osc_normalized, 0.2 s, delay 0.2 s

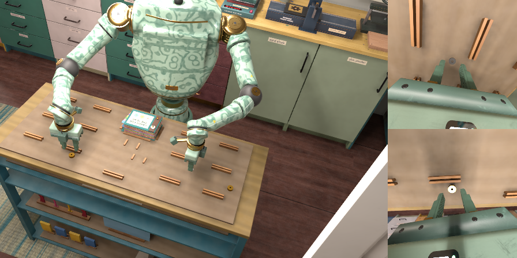R 518 -372 66, -1 0 -100, 8 100 -1, 39. L 529 123 44, -1 0 -100, -97 25 1, 35. Base. Camera 1417 66 1166, -70 3 -72, -5 99 10

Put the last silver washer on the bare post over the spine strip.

[0.000, 0.000, 0.000, 0.000, 0.000, 0.000, 0.30, -0.002, -0.003, -0.037, 0.005, -0.003, -0.007, 0.36, 0.000, 0.000, 0.000]
